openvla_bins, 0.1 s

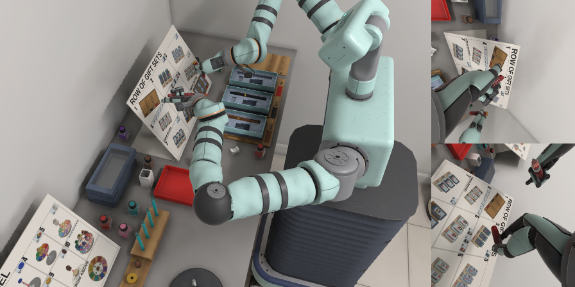R -55 -251 1291, -52 -12 84, -80 42 -43, 3, tips 14 28 105, 13 50 105, 6 38 53. L -128 -186 1148, -43 -88 22, 34 -38 -86, 0, tips 45 -84 65, 19 -39 47, 4 -38 45. Base. Camera 1142, 0 -61 -79

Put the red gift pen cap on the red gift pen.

132 138 117 139 118 110 0 128 128 128 128 128 128 128 128 128 128 128 129 123 129 127 0 128 128 128 128 128 128 128 128 128 128 128 128
